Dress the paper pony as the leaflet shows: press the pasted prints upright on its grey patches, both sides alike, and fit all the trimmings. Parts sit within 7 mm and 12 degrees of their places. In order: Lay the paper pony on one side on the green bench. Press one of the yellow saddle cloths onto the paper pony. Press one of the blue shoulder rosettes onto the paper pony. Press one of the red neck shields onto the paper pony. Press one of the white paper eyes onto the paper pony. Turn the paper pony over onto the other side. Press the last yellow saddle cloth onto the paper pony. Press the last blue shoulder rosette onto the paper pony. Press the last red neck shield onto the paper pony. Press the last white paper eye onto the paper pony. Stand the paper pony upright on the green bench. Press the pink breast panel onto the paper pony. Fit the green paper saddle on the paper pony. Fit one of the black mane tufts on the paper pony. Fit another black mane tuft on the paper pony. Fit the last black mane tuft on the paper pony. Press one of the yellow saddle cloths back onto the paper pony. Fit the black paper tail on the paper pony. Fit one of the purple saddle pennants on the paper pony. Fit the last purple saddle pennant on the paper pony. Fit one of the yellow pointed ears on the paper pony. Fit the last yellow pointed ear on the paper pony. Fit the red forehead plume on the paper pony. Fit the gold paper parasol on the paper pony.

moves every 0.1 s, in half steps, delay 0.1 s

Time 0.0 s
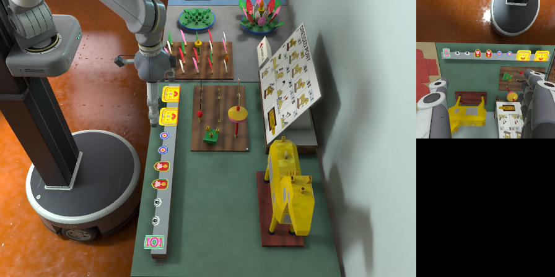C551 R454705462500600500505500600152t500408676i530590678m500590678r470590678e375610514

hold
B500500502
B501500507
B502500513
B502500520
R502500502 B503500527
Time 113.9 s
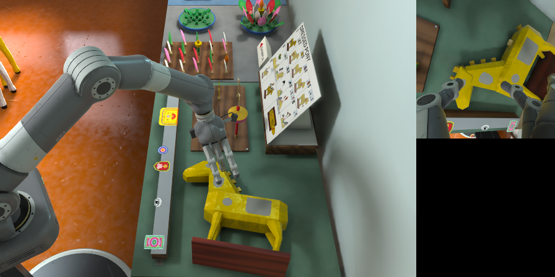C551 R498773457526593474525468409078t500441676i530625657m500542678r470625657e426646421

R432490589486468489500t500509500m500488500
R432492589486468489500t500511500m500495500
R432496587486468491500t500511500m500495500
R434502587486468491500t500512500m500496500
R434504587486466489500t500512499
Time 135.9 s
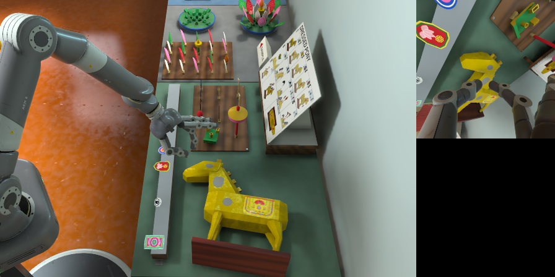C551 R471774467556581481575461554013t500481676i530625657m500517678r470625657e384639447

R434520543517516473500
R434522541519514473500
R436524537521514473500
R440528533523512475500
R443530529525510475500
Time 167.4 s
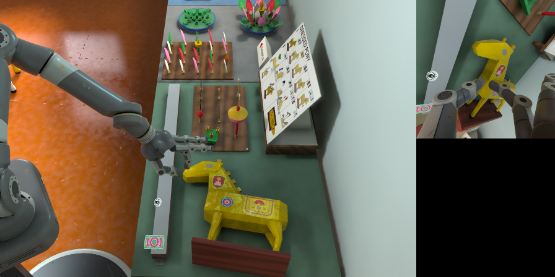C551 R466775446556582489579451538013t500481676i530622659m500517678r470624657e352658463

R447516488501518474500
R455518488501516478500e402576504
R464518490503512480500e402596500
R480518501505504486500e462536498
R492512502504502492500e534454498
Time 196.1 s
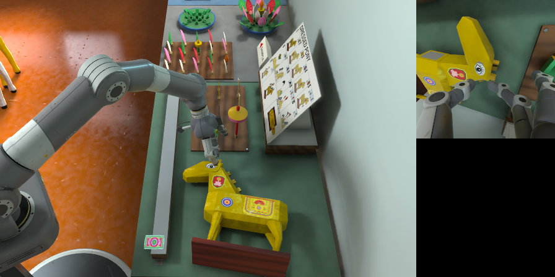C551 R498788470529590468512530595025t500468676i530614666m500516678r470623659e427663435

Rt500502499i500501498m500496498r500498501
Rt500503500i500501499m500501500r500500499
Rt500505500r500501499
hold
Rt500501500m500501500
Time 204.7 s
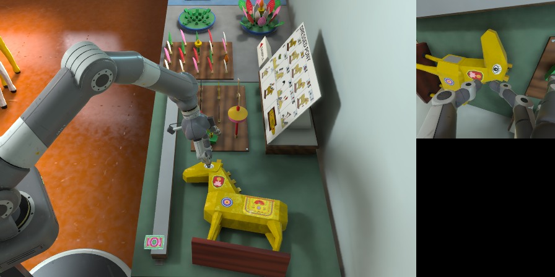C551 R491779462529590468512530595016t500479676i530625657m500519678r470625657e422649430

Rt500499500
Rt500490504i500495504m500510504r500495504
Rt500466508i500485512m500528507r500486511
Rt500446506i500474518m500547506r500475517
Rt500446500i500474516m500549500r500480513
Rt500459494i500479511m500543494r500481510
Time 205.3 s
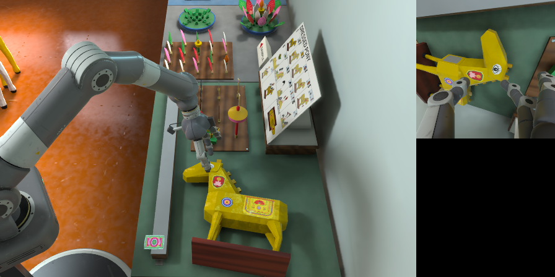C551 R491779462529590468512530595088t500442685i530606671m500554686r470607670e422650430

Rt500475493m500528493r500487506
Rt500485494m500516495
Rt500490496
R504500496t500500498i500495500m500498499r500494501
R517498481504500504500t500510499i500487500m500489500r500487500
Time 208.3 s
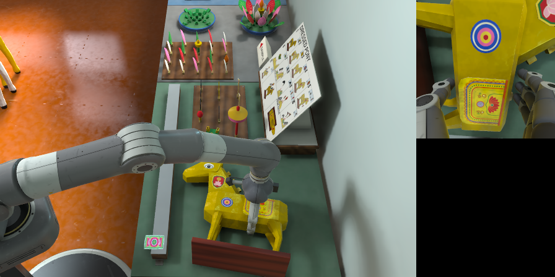C551 R529798417496599489518512598132t500421676i530577678m500577678r470577678e452678393

R500516498
hold
hold
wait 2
Rt500509500i500492500m500492500r500491500
Rt500513500i500488500m500488500r500488500
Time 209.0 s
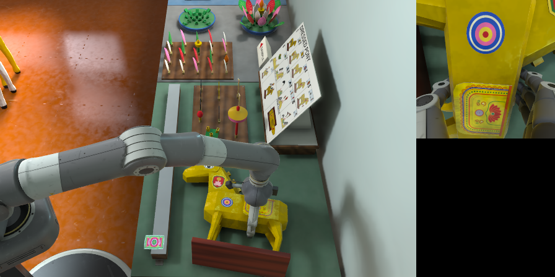C551 R529801417497599489518512598132t500421676i530576678m500576678r470577678e453681393

Ri500488500m500488500r500488500
Rt500507500i500488500m500488500r500501500
Rt500494500i500501500m500501500r500498501
Rt500504502i500498501m500498501r500492502
Rt500516502i500494501m500494501r500484502
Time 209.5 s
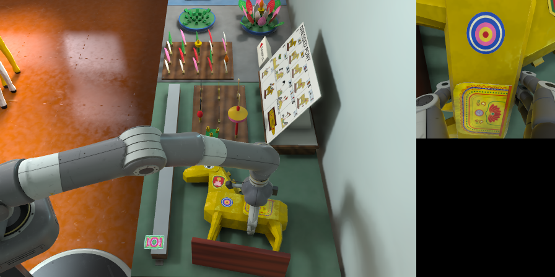C551 R529801417497599489518512598111t500429676i530563678m500563678r470572678e453681393

Rt500527501i500487500m500487500r500482501
Rt500524501r500482501
R500500500t500527499i500487499m500487499r500475500
hold
Rt500527499
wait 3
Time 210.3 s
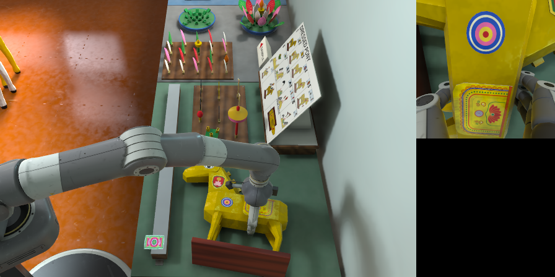C551 R529801417496599489518512598102t500432676i530558678m500558678r470570677e453681393

hold
R500496500
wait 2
R498484502502500498500
R498470504506500498500
R494456508514500497500
R489448514524498495500
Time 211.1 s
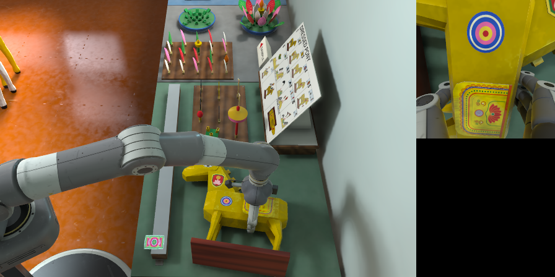C551 R529798417498600493517507598103t500432676i530558678m500558678r470570677e453678391

R487436515530498495500
R485432517534498498500
R485436517534496498500e486460413
R483440517534496498500e484470413
R485442517536496498500
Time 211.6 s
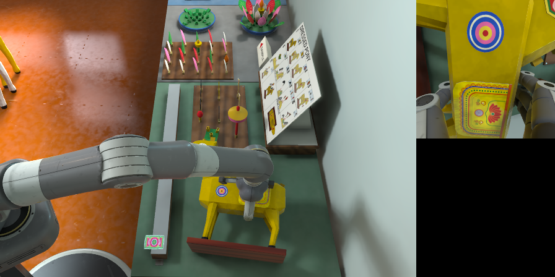C551 R525783423503597523514476596103t500432676i530558678m500558678r470570677e449663372

R483444519536496498500
R485448519536496498500
R485454519536496498500
R485460519536496500500
R485462519536496500500
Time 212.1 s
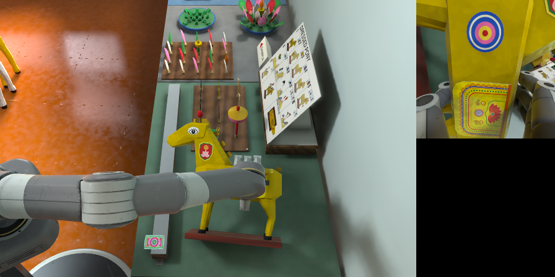C551 R521769429507583555508444583103t500432676i530558678m500558678r470569677e444661349

R485466519536496500500
R485472519538496500500
R487478519538496500500
R487482519536496500500
R485486521536496500500
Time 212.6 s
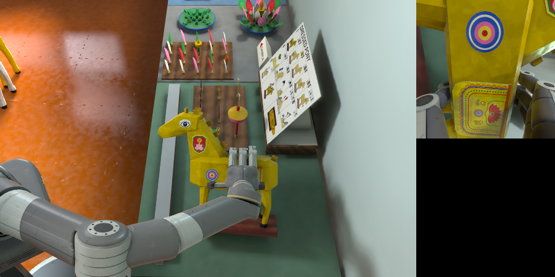C551 R518762435506559581503419559103t500431676i530558678m500557678r470569677e441676329

R483492521536496500500
R485496519538496502500
R487500519536496502500
R487504517532498501500
R487508517530498501500
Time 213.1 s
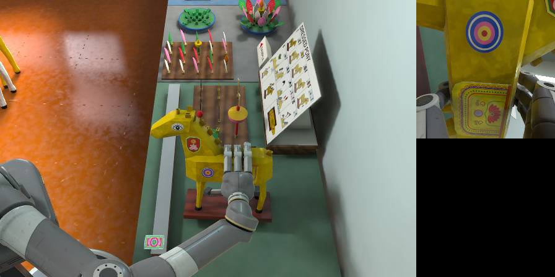C551 R514761441503528596499404528103t500431676i530557678m500557678r470569677e438703319

R489510516526498501500i500490500m500490500r500478501
R489512514522498501500
R491508512522498501500
R491508512520498503500
R496510508512498503500
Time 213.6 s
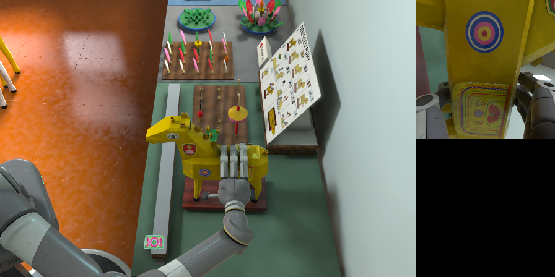C551 R511764445501505600498400505103t500431676i530557678m500557678r470569677e435725321

R496512506506500502500
R496512502
R498510500500500504500
R498508500
hold
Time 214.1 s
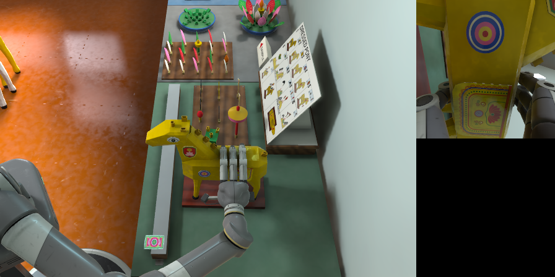C551 R511766446501500600499400500103t500432676i530558678m500558678r470569677e435731323

hold
R498508500500500500500t500519501i500495500m500491501r500483503
Rt500507503i500507501m500502503r500501502
Rt500489503i500539495m500512503r500523498
Rt500476500i500555486m500526500r500541489
Ri500548483m500527498r500543483
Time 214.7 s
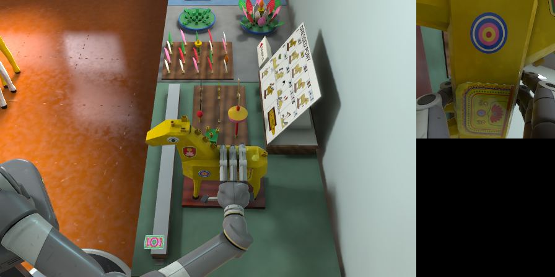C551 R511767445501500600499400500115t500428678i530582678m500566681r470584677e435731324

Rt500488499m500519497r500529483
Rt500496499i500514490
Rt500496499i500509493r500507493
Ri500506495
R499500484t500497499
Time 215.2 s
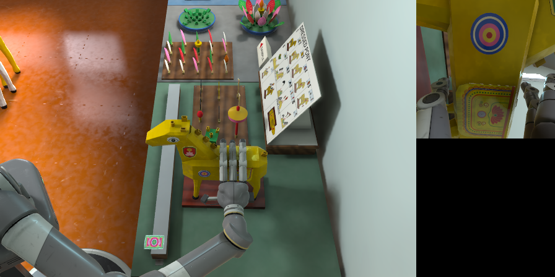C551 R511767446501500600499400500152t500409677i530624658m500590678r470622658e435731324

R498500456r500501499
R499500434r500500501
R499500426r500500501
R499500436r500501500
R498500450
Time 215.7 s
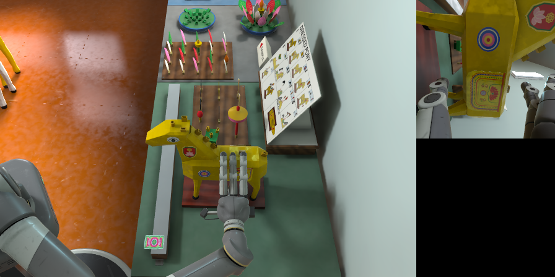C551 R511767431501500600499400500152t500408676i530624657m500590678r470625657e431730318

R499498468
R499498488r500499500
hold
Rr500502498
hold
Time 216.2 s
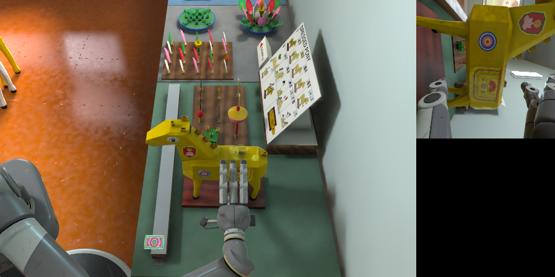C551 R510767425501500600499400500152t500408676i530624657m500590678r470621661e429729315

hold
hold
R500502500
hold
hold
hold
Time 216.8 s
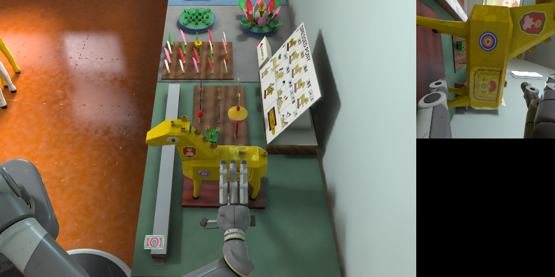C551 R510768425501500600499400500152t500408676i530624657m500590678r470623658e429729315

R500494502
R500482502e500484500
R500468500e500468500
R500462498e500462500
R500470500e500468502
R500482500e502480502
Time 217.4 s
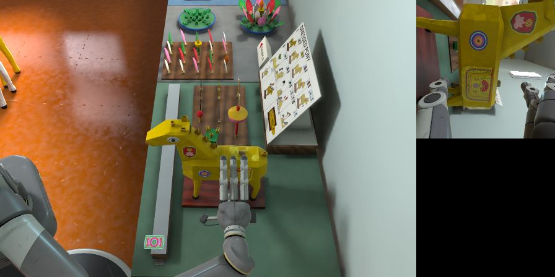C551 R510761426501500600499400500152t500407676i530624657m500590678r470623658e429723315

Re500494500
hold
hold
hold
R504472492490500500500t500506500m500495500r500501499
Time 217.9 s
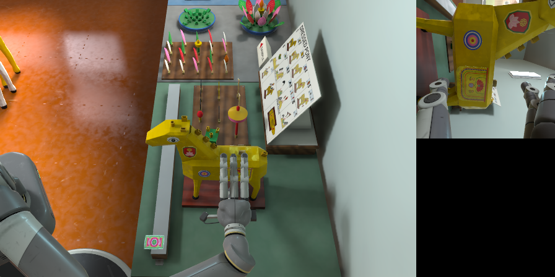C551 R510759426501500600499400500152t500407676i530624657m500590678r470623658e429721315

R511444482480502497500t500512500m500489500
R515420473470502495500m500489500
R517412471466502492500t500509499m500490499r500502498
R519408471464502492500t500508499m500490499
R517410471464502492500t500507499m500489499
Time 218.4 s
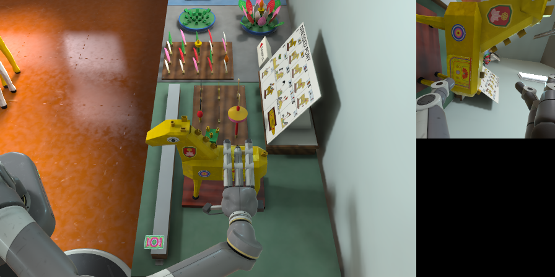C551 R514742419503523597495403524131t500421676i530625657m500575678r470622659e429698309

R519412473462502492500t500507500m500488500
R519416475462504494500t500507500m500487500
R519418477464504492500t500507500m500487500
R517424475464504492500t500508500m500488500
R519430477464504492500t500509500m500488500
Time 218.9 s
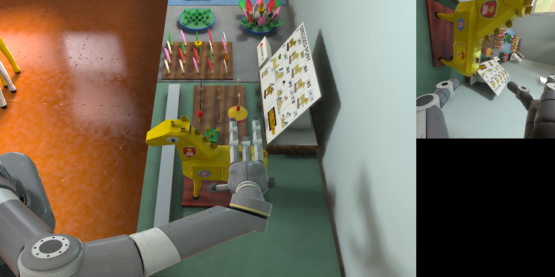C551 R520719412509555583490417556102t500431676i530625657m500556678r470622660e427660313

R519434481464506492500t500509500m500488500
R519438481464508492500t500510500m500488500
R515442481464508492500t500510500m500488500
R515448485464508490500t500510500m500488500
R517454485464508490500t500509500m500488500
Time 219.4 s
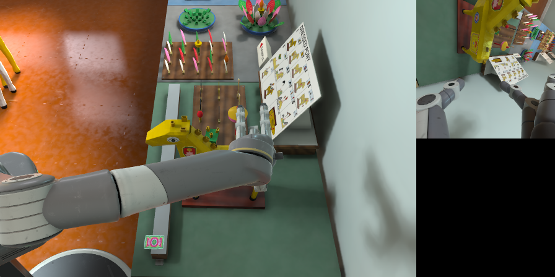C551 R525703405519578560489441580072t500443676i530625657m500539678r470622660e421633328

R515462487464510490500t500511500m500490500
R511468488466512490500t500511500m500495500
R508476490466514488500t500512500m500497500
R506486490466516488500t500512500
R502496494468518489500t500512499
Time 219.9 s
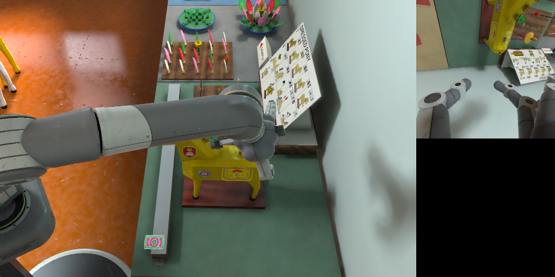C551 R528694401533590530495470595046t500458676i530625657m500528678r470622660e415618346

R498506494471520487500t500502499m500496499
R492518496473522485500t500509497i500498502m500484495r500500499
R486530499475524485500t500505500i500500499m500501500r500503497
R478544501479526483500t500504501m500505502
R470554503483526481500t500502502e480480553
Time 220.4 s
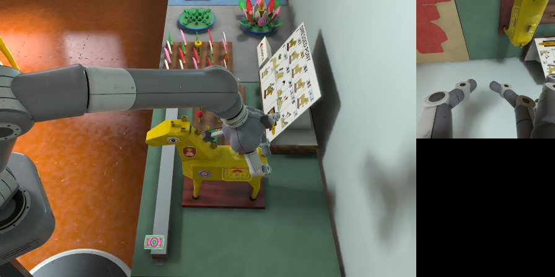C551 R527698399547588499513494599029t500469675i530622659m500521676r470620661e408608362

R464560502487526481500t500501501i500503497r500503497
R460562502491526484500i500503497m500501500r500503497
R456566504495524484500i500503497
R452570506499524484500r500503497
R450572504501524484500i500503497
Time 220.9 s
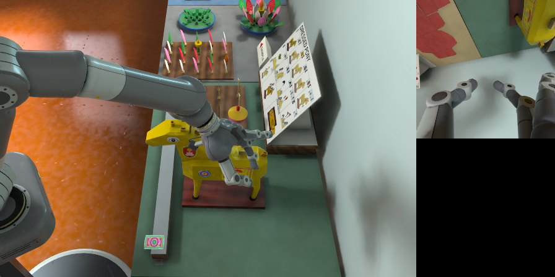C551 R517714399558578479536498593034t500470676i530619662m500527678r470619662e404605376

R446572504503524484500i500506494r500503497
R442574503505526484500r500506494e521514527
R436578503509526482500e529518523
R432580501511526482500
R428580501511528480500
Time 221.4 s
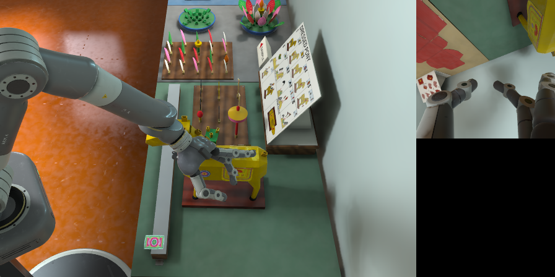C551 R502734400564570468556485581034t500470676i530619662m500527678r470619662e408607384

R424580503513528481500
R422578502515526481500
R422574498517526481500
R420572498517526481500
R418572498517524481500
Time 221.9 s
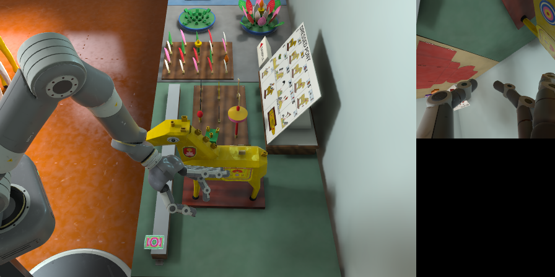C551 R481755399568563461570463561034t500470676i530619662m500527678r470619662e420617394

R416572498519524481500
R416568496519524481500
R416566496519522481500e548586552
R414564496521522481500e542594554
R414562494521522481500
